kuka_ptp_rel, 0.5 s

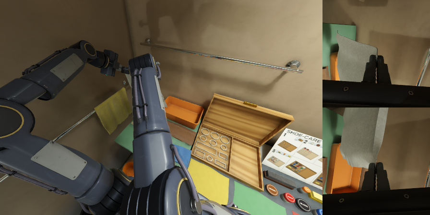R joints -91 61 -79 64 27 52 -72, 508 187 456, 78 15 -61, 60 11 79, 3. L joints 68 9 62 77 -8 47 -115, 562 388 457, 78 -12 -62, 61 -10 79, 2. Torso joints 580. Base. Head 15 45. Camera 51 24 736, 68 18 -71, 26 -97 0

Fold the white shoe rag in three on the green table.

R: GRIP(3.2)
L: GRIP(2.7)
